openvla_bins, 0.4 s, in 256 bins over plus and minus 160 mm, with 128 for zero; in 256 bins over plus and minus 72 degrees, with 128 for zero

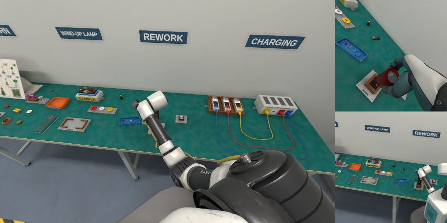R -74 11 804, 0 67 74, -17 -73 66, 42, tips 15 16 124, 24 74 125, 5 72 125, -9 40 58, -21 39 53. Base. Head -34 47. Camera 758, 0 -67 -74

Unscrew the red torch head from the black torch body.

127 128 127 128 75 69 72 128 128 128 128 128 128 128 128 128 127 129 127 128 129 127 128 128 128 128 128
